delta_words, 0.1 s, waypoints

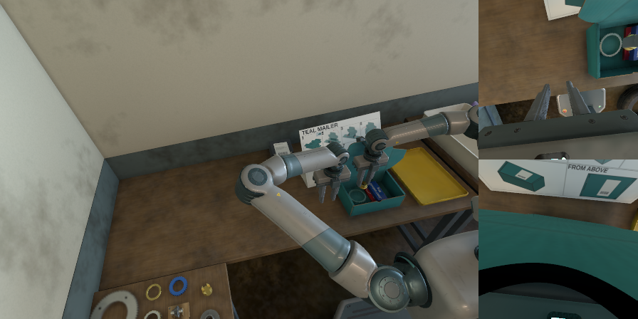R 459 992 777, 1 100 0, 99 -1 17, 30. L 265 939 667, 0 100 0, 99 0 16, 39. Base. Camera 1101, -8 71 70, 99 11 0

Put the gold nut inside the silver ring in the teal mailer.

R left 7 down 83 tipleft 1 close 7 L right 0 B500499500
